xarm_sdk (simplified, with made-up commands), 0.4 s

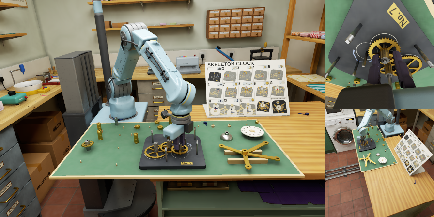R 384 -472 67, 0 1 -100, -60 -80 -1, 24. Base. Camera 363 -1150 482, -6 92 -38, 100 4 -5
arm.set_servo_cartesian([384.0, -472.1, 67.0, -179.6, 0.6, -36.7])
arm.set_gripper_position(281)
base.move(0.0, 0.0, 0.0)

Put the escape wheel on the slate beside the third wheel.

arm.set_servo_cartesian([383.8, -470.7, 86.6, -179.7, 0.5, -36.7])
